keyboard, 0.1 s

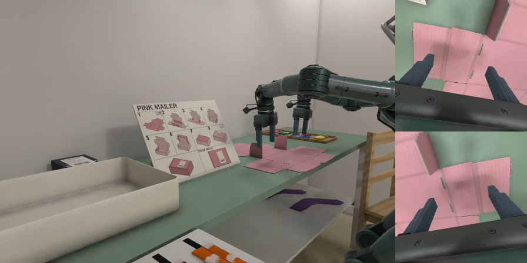R 516 236 1373, -8 100 -6, 70 10 71, 89. L 287 236 1135, 7 100 6, 70 -9 71, 89. Base. Camera 331, 0 17 99, 100 0 0

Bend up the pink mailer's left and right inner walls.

R> d17 f13 w5 i1 l1 z12 L> a5 f13 s16 k1 j1 z10
